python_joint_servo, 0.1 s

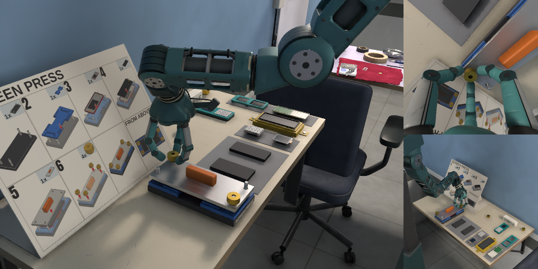R joints -1 24 64 -39 -95 -82, 503 -60 904, 0 1 -100, 15 99 1, 31, tips 0 -24 152, 20 12 152, -21 12 152. Torso joints 839. Base. Camera 312 689 1392, 14 -86 -49, -98 -18 3
arm.servo_j([-0.017, 0.423, 1.123, -0.679, -1.657, -1.424])
arm.gripper.move(0.031)
arm.move_thumb(0.000, -0.024, 0.152)
arm.move_index(0.020, 0.012, 0.152)
arm.move_middle(-0.021, 0.012, 0.152)
torso.move(0.839)
base.move(0.000, 0.000, 0.000)

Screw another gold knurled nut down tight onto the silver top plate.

arm.servo_j([-0.011, 0.287, 1.336, -0.650, -1.364, -1.903])
